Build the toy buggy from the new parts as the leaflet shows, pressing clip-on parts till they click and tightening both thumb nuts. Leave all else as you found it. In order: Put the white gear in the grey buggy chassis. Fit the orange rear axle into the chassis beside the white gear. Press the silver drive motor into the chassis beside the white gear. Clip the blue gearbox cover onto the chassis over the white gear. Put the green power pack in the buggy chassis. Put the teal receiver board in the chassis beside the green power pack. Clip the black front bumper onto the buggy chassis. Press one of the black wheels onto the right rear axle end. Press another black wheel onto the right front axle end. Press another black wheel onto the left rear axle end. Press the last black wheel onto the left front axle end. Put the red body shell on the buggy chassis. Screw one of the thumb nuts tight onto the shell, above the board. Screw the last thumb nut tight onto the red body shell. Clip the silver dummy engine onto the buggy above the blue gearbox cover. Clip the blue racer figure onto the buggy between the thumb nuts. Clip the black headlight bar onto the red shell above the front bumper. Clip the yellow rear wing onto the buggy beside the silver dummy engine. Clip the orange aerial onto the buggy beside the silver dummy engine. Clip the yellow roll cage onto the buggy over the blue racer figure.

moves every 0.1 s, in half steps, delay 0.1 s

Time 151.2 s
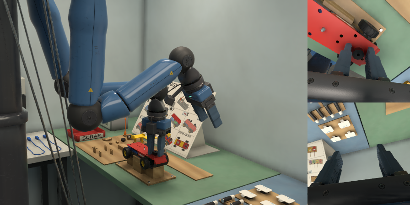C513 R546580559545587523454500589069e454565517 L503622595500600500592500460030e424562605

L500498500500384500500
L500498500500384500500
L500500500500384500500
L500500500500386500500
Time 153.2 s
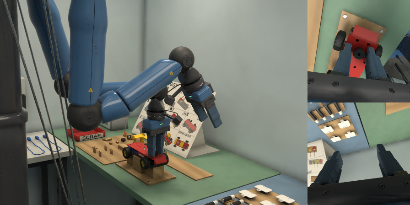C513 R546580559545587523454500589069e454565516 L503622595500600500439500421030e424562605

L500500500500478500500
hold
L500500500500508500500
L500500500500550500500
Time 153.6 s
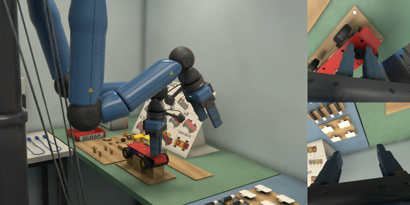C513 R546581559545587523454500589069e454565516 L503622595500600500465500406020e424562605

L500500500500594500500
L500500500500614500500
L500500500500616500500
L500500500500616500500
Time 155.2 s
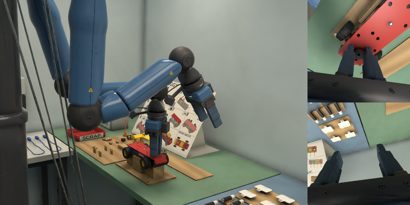C513 R546580559545587523454500589069e454565516 L503622595500600500548500588020e424562605

L500500500500616500500
L500500500500616500500
L500500500500616500500
L500500500500616500500
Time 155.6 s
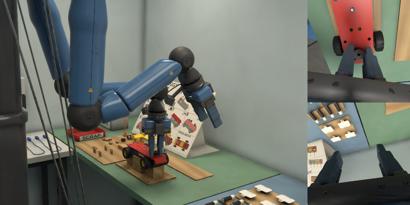C513 R546580559545587523454500589069e454565516 L503622595500600500598500518020e424562605

L500500500500616500500
L500500500500616500500
L500500500500616500500
L500500500500616500500
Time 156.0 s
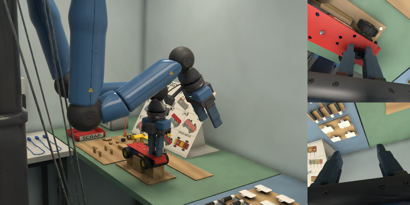C513 R546580559545587523454500589069e454565516 L503622595500600500576500435020e424562605

L500500500500608500500
L500500500500566500500
L500500500500522500500
L500500500500504500500
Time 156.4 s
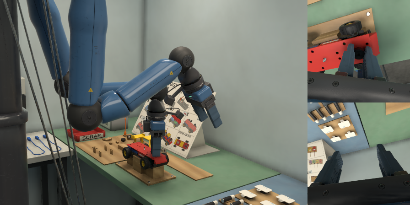C513 R546580559545587523454500589069e454565516 L503622595500600500513500401020e424562605

hold
L500500500500500500510
hold
hold
hold
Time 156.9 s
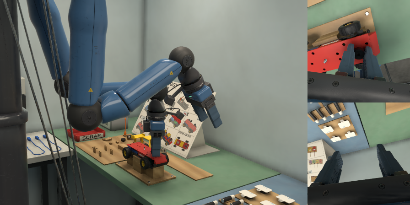C513 R546580559545587523454500589069e454565516 L503622595500600500511500401020e424562605

hold
hold
L498498499500492500500
L498498499500452500500
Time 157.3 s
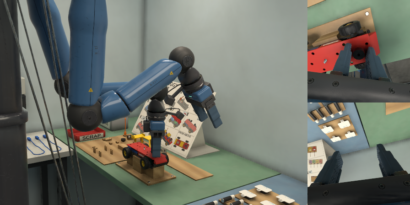C513 R546581559545587523454500589069e454565517 L503622595500600500512500401030e424562605

L500500500500408500500
L500500500500390500500
L500500500500386500500
L500500500500386500500
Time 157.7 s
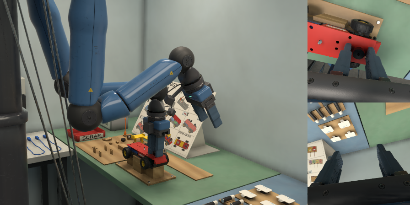C513 R546580559545587523454500589069e454565516 L503622595500600500572500431030e424562605

L500500500500386500500
L500498500500386500500
L500498500500386500500
L500500500500386500500
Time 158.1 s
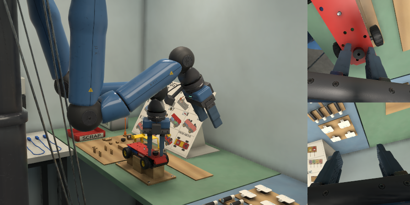C513 R546580559545587523454500589069e454565516 L503622595500600500599500511030e424562605

L500500500500386500500
L500500500500386500500
L500500500500386500500
L500500500500386500500
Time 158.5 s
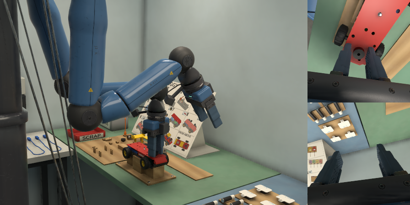C513 R546581559545587523454500589069e454565516 L503622595500600500555500584030e424562605

L500498500500386500500
L498498499500386500500
L498500499500394500469
L499500502500434500500
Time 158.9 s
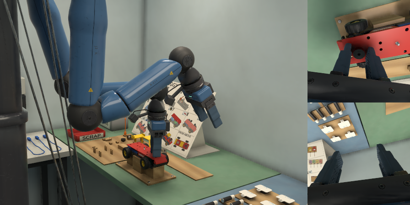C513 R546581559545587523454500589069e454565516 L503622595500600500471500596030e424562605

hold
L500500500
hold
hold
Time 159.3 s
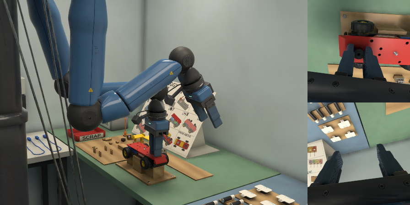C513 R546580559545587523454500589069e454565516 L503622595500600500454500589021e424562605

L500500500500508500500
L500500500500546500500
L500500500500586500500
L500500500500602500500
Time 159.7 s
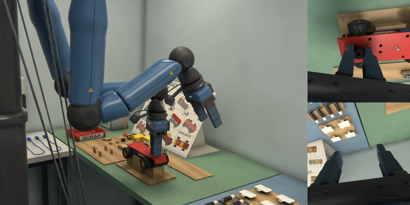C513 R546581559545587523454500589069e454565516 L503622595500600500477500597021e424562605

L500500500500606500500
L500500500500608500500
L500500500500606500500
L500500500500606500500
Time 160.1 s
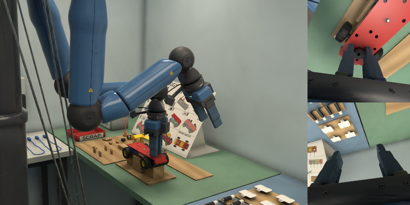C513 R546580559545587523454500589069e454565516 L503622595500600500555500583021e424562605

L500500500500608500500
L500500500500608500500
L500500500500606500500
L500500500500608500500
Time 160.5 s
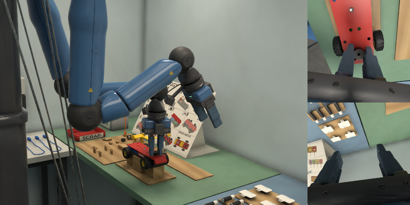C513 R546580559545587523454500589069e454565516 L503622595500600500599500517021e424562605

L500500500500608500500
L500500500500608500500
L500500500500604500500
L500500500500586500500
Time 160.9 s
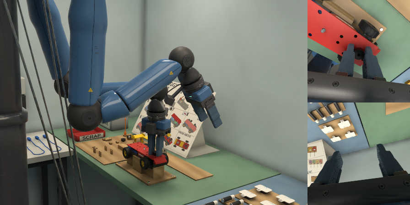C513 R546580559545587523454500589069e454565516 L503622595500600500580500440020e424562605

L500500500500568500500
L500500500500560500500
L500500500500556500500
L498500499500554500500
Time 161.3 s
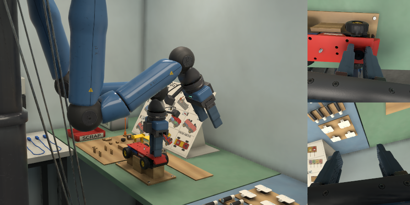C513 R546581559545587523454500589069e454565517 L503622595500600500540500408021e424562605

L497500500500552500500
L499500502500534500500
hold
hold
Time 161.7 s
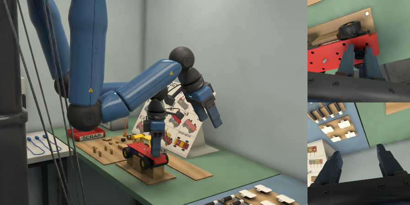C513 R546581559545587523454500589069e454565516 L503622594500600500512500401021e424562605

L499500502500502500510
L499500502500502500509
hold
hold
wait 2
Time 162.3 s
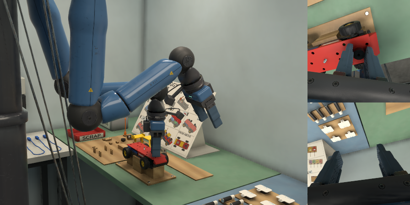C513 R546581559545587523454500589069e454565516 L503622595500600500511500401030e424562605

hold
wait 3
L501500498
hold
hold
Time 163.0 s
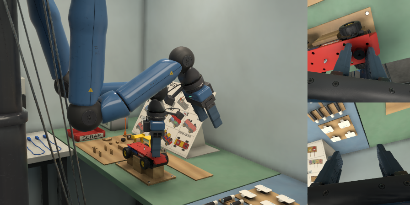C513 R546580559545587523454500589069e454565517 L503622595500600500511500401030e424562605

L498498499
hold
L500496500
L500482500
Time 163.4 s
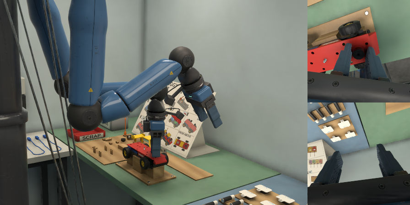C513 R546581559545587523454500589069e454565516 L503622594500600500511500401030e424562605

L499466502500498500500
L494462511500490500500
L490468523500478500500
L485484541500454500500
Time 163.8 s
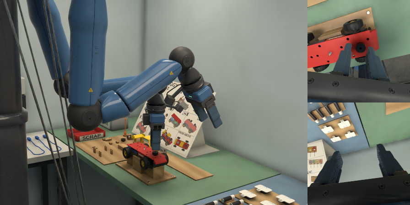C513 R546581559545587523454500589069e454565516 L502615596500600500517500401030e423562605

L479500554500432500510
L477508560500424500500
L476510562500422500500
L476510562500422500500
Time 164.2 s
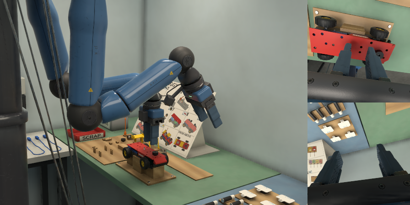C513 R546580559545587523454500589069e454565516 L498615608500600500563499422038e419563608

L475510561502422501500
L477508560502424501500
L477508560500424500500
L476508562500422500500
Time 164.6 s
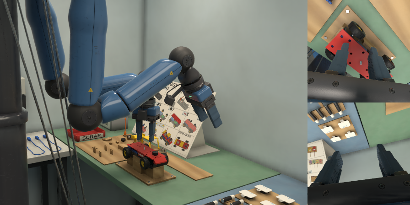C513 R546580559545587523454500589069e454565517 L493617622500600500596500472040e414564610

L476508562502422501500
L475510561502424501500
L475510561500424500500
L477510560500422500500
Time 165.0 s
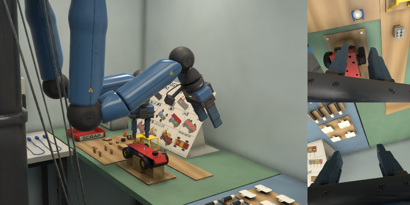C513 R546580559545587523454500589069e454565516 L487619636500600500595500531040e412564612

L477508560502422501500
L476508562502424501500
L476508562500424500500
L476508559500422500500
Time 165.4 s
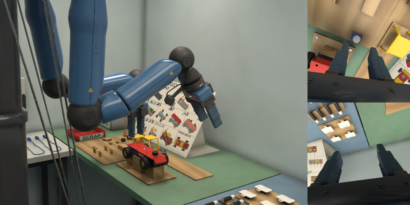C513 R546580559545587523454500589069e454565516 L482621650500600499561500579040e411564613

L476508559502422501500
L476510562502422501500
L476510562500424500500
L477508560500424500500
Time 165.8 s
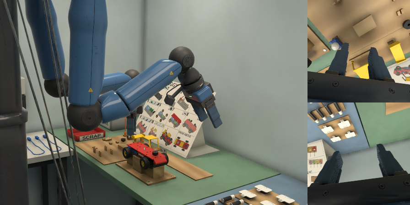C513 R546580559545587523454500589069e454565516 L477624663500600500505500600040e412564616

L477508560502422501500
L476508562502422501500
L475508561500424500500
L476508559500424500500
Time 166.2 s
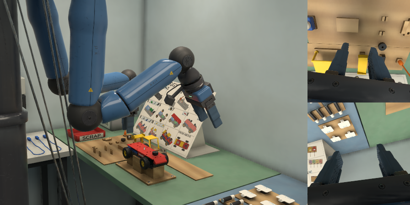C513 R546581559545587523454500589069e454565516 L472626677500600499448501585040e414563621

L479510559502426501500
L482520551502438501500
L484530538500456500500
L492536521500476500500
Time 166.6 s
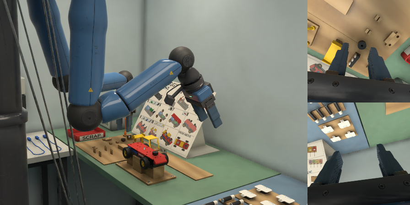C513 R546580559545587523454500589069e454565516 L467630689500600499413500549040e417561628

L498536506
L500522500
hold
hold
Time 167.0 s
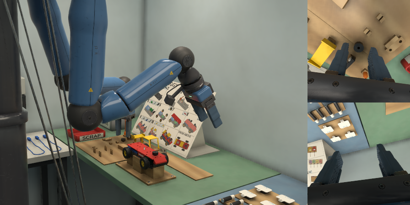C513 R546581559545587523454500589069e454565516 L467636691500600499410500543040e418561630

L501512498
L500524500
L500526500
L500524500
